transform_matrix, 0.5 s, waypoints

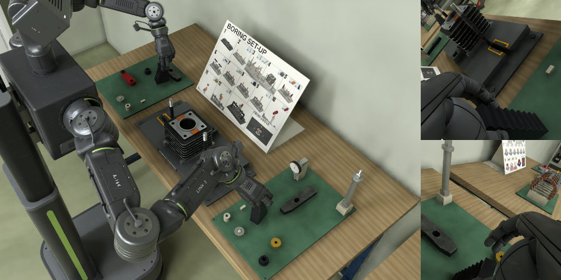R 388 -511 133, 36 9 -93, 25 -97 0, 42, tips 12 12 104, 20 67 105, 5 66 105, -8 34 55, -18 33 50. L 505 170 107, 3 11 -99, 24 96 11, 24, tips 13 -21 104, 20 -58 105, 6 -58 105, -8 -34 49, -18 -34 45. Base. Camera -137 -958 1162, 40 51 -76, 79 -61 0
right matrix: 0.901 0.245 0.358 0.388 0.227 -0.970 0.092 -0.511 0.370 -0.001 -0.929 0.133; gripper: 0.042; thumb: 0.012 0.012 0.104; index: 0.020 0.067 0.105; middle: 0.005 0.066 0.105; ring: -0.008 0.034 0.055; little: -0.018 0.033 0.050
left matrix: -0.969 0.245 0.032 0.505 0.247 0.963 0.108 0.170 -0.004 0.112 -0.994 0.107; gripper: 0.024; thumb: 0.013 -0.021 0.104; index: 0.020 -0.058 0.105; middle: 0.006 -0.058 0.105; ring: -0.008 -0.034 0.049; little: -0.018 -0.034 0.045
base: 0.000 0.000 0.000

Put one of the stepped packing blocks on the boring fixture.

right matrix: 0.901 0.245 0.359 0.387 0.227 -0.969 0.093 -0.511 0.370 -0.002 -0.929 0.133; middle: 0.005 0.067 0.105; ring: -0.008 0.033 0.055; little: -0.018 0.033 0.051
left matrix: -0.969 0.242 0.051 0.505 0.247 0.950 0.193 0.169 -0.001 0.200 -0.980 0.127; gripper: 0.010; thumb: 0.015 -0.050 0.093; index: 0.018 -0.043 0.101; middle: 0.005 -0.043 0.099; ring: -0.008 -0.035 0.048; little: -0.018 -0.035 0.043
